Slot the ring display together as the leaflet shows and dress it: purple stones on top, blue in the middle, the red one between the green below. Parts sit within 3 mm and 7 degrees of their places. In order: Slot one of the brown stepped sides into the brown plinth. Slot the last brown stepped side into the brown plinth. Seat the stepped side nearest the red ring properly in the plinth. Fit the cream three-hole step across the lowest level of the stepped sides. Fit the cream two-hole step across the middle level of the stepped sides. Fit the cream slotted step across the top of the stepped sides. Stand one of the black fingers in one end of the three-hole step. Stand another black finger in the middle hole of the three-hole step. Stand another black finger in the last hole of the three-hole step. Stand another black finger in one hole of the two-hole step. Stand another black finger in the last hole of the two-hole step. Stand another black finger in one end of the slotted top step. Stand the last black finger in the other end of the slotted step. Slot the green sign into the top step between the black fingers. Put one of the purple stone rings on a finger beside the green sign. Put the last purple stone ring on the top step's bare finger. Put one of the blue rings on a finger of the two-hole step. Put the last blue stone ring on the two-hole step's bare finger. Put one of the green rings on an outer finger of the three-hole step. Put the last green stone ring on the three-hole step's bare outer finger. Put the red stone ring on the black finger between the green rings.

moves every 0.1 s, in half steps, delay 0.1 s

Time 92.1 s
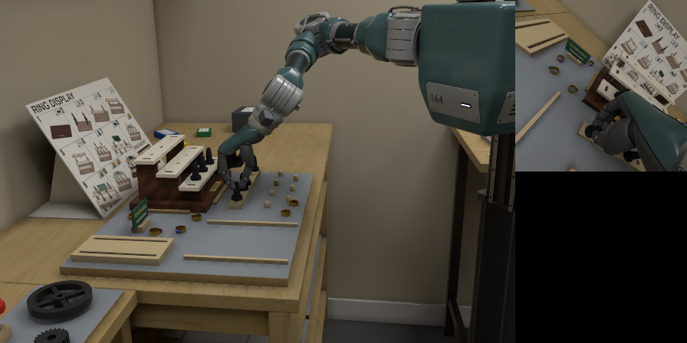C517 R481602546500600500401500517004t515536624i524555625m506556625r490540563l479539557e534528616

R467412517m500494497r500500497l500500498
R449418526500500502500l500500498
R435432534r500501497l500500498
R422448540502500502500
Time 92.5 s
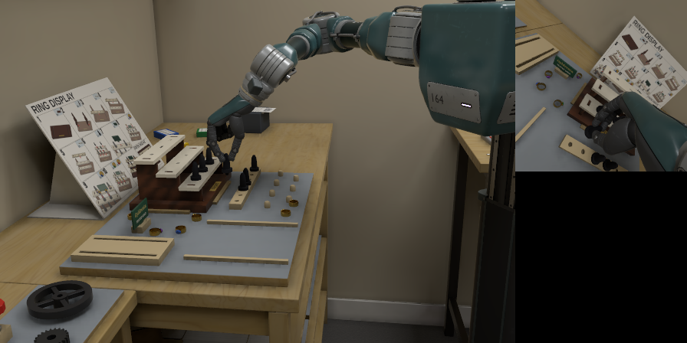C517 R474585550499600500401499517004t515536624i524554625m506556625r490540560l479539554e539527618

R416462542r500501498l500501498
R414482542502500502500
R418498543
R435516534501500504500r499501499l500501499
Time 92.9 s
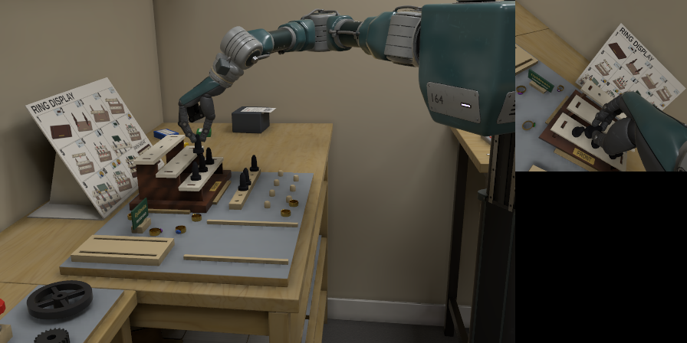C517 R457577559498600501401498517004t515536624i524554625m506556625r490541557l479540552e537526618

R456528523
R480522511
R495508503
hold
